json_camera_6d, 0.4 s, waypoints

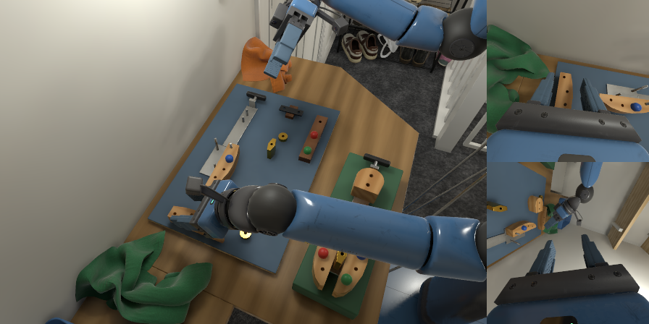R 65 -190 654, -38 89 -25, 22 -18 -96, 52. L -112 91 671, -70 9 71, 41 -76 50, 52. Base. Camera 672, -6 -57 -82
{"right": {"position": [0.065, -0.190, 0.654], "rotation": [0.896, 0.425, 0.128, 0.221, -0.177, -0.959], "gripper": 0.052}, "left": {"position": [-0.112, 0.091, 0.671], "rotation": [-0.584, -0.643, -0.496, 0.412, -0.761, 0.501], "gripper": 0.052}, "base": [0.000, 0.000, 0.000]}

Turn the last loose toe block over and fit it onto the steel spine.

{"right": {"position": [0.065, -0.190, 0.654], "rotation": [0.896, 0.425, 0.128, 0.221, -0.177, -0.959], "gripper": 0.052}, "left": {"position": [-0.109, 0.109, 0.695], "rotation": [-0.584, -0.643, -0.496, 0.412, -0.761, 0.501], "gripper": 0.052}, "base": [0.000, 0.000, 0.000]}
